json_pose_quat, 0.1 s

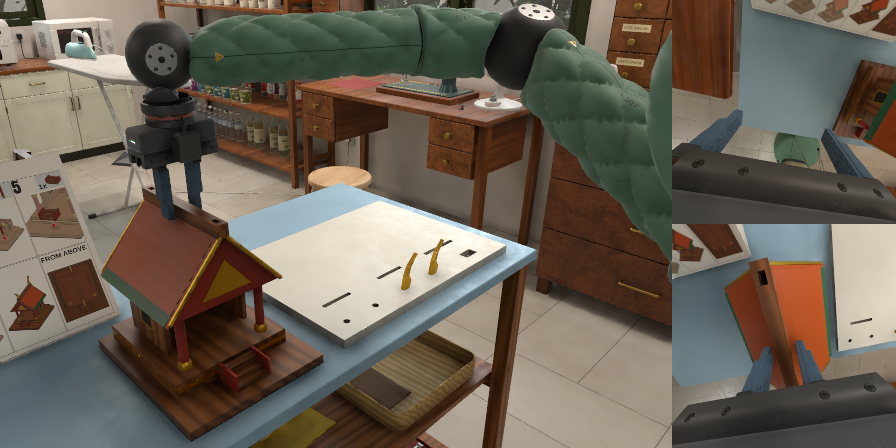R 795 -14 243, 0 0 -100, 4 -100 0, 32. L 756 326 277, 0 0 -100, 0 -100 0, 110. Camera 89 321 548, 68 -61 -41, -67 -74 -1
{"right": {"position": [0.795, -0.014, 0.243], "rotation": [0.001, 1.000, 0.018, 0.001], "gripper": 0.032}, "left": {"position": [0.756, 0.326, 0.277], "rotation": [0.000, -1.000, 0.000, 0.001], "gripper": 0.110}}

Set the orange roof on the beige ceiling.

{"right": {"rotation": [0.001, 1.000, 0.020, 0.000], "gripper": 0.040}, "left": {"rotation": [0.001, -1.000, 0.000, 0.000]}}
